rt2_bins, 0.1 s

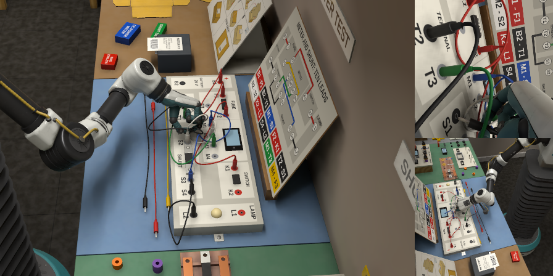R 317 -616 58, -44 -39 -81, 62 -78 4, 0, tips 16 36 106, 19 56 108, 6 45 63, -10 43 56, -22 42 51. Base. Camera -770 -922 1131, 70 17 -69, 27 -96 3

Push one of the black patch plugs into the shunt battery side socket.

0 128 128 127 127 130 128 255 128 128 128 128 128 128 128 128 128 128 128 128 128 128 128 128 128 128
